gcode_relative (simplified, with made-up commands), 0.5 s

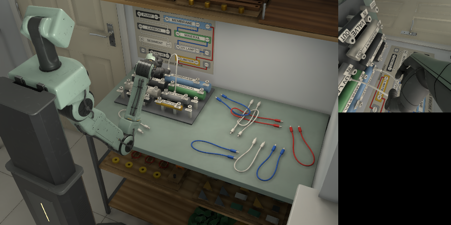R 706 -3 219, 78 -37 -51, 42 91 -2, 19, tips 23 29 128, 23 83 130, 8 52 89, -13 48 80. Base. Camera -627 -809 1249, 65 39 -65, 48 -88 -4

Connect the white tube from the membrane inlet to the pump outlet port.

G91 G1 X-8.5 Y-43.7 Z-35.1 A0.5 B-0.2 C13.9 S19.2
